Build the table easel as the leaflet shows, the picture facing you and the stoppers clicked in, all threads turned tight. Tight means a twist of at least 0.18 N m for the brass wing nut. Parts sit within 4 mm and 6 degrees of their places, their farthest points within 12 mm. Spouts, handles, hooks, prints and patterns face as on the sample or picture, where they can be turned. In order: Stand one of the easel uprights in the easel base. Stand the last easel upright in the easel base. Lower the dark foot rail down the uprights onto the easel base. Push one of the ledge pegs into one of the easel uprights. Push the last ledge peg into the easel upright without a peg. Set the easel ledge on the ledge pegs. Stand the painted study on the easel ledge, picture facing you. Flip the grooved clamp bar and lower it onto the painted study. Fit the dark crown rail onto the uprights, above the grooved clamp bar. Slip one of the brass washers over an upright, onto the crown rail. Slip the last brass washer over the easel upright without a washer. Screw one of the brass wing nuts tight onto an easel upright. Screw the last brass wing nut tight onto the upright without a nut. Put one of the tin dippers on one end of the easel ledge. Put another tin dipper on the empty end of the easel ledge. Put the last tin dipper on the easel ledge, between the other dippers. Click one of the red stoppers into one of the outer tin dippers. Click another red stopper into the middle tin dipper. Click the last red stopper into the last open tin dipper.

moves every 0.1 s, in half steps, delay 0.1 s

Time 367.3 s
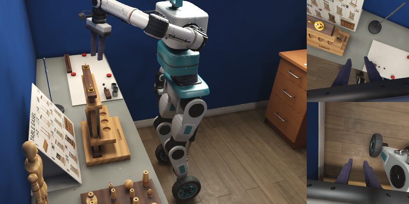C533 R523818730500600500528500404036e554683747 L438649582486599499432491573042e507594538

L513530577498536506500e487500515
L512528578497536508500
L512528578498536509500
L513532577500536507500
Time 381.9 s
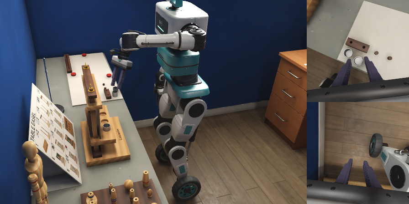C533 R523818730500600500528500404036e554683747 L452722636475593472426500567043e479629586

L498514499
L500506500
hold
hold
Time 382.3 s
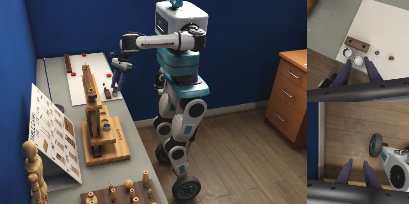C533 R523818730500600500528500404036e554683747 L452724636475593472426500567043e479631587

L500500500500500500485
hold
hold
hold
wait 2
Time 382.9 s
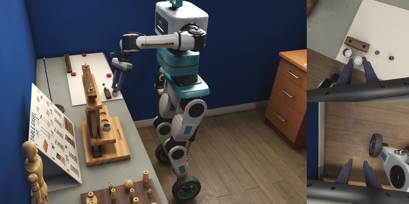C533 R523818730500600500528500404036e554683747 L452724636475593472426500567031e479631587

L500498500
L500492500
L498486499
L500472497
L500458493500502500500
